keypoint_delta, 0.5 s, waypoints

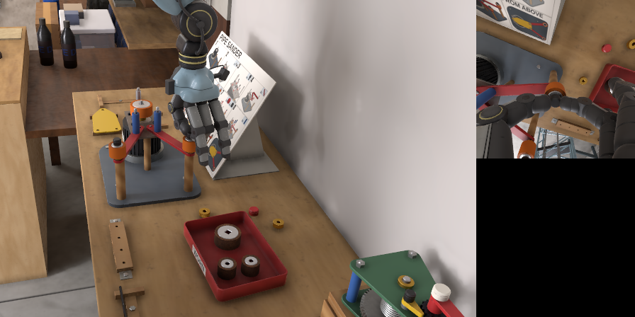R -68 569 1052, 1 100 -1, 62 -1 -79, 11, tips 0 -19 157, 30 95 176, 0 16 159, -30 95 176. Camera 1572, 4 51 86, 100 -7 0

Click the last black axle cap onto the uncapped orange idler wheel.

R500494500507500491493501509t500512494i500501500m500478487r500500500
